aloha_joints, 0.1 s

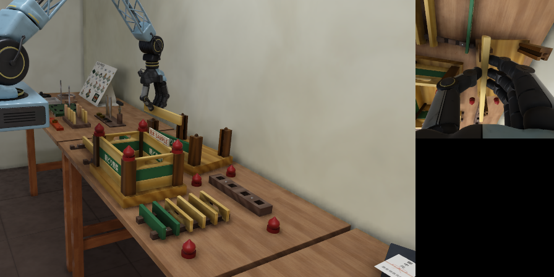R joints -27 41 -6 98 4 36 11, 728 269 245, 10 2 -100, 98 15 10, 7, tips 0 -17 176, 30 14 178, 0 13 178, -30 13 179. Torso joints 666. Base. Camera -96 -1284 648, 57 77 -30, 82 -57 7
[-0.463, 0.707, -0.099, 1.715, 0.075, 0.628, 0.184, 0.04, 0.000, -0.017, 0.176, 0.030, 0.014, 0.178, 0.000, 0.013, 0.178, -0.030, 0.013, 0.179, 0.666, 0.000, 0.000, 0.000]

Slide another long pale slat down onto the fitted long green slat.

[-0.388, 0.699, -0.088, 1.714, 0.062, 0.635, 0.100, 0.00, 0.000, 0.008, 0.164, 0.030, 0.001, 0.173, 0.000, 0.001, 0.172, -0.030, 0.000, 0.173, 0.666, 0.000, 0.000, 0.000]
